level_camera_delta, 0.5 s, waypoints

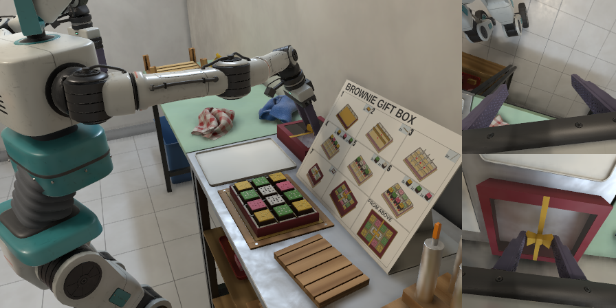R 221 555 1198, 36 93 11, -30 0 95, 53. L -494 383 1351, 0 100 0, -72 0 69, 128. Base. Camera 620, -4 47 88, 100 8 0

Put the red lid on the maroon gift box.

R492445498500500500483 L500500500
